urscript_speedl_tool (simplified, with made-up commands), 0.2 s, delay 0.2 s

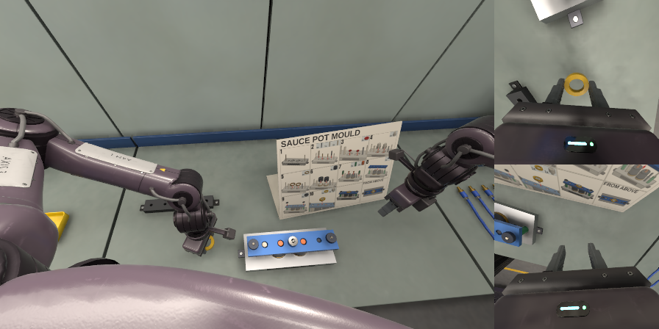R 407 550 243, 0 100 0, 88 0 47, 44. L -128 668 181, 0 100 0, -32 0 -95, 47. Base. Camera 1583, 0 81 58, 100 0 0

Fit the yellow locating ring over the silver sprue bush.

right: speedl(in_tool([0.000, 0.000, 0.000, 0.00, 0.00, 0.00]), a=5)
right: rq_move(153)
left: speedl(in_tool([0.158, -0.032, -0.163, 0.01, 0.01, 0.10]), a=5)
left: rq_move(171)
set_base([0.000, 0.000, 0.00])
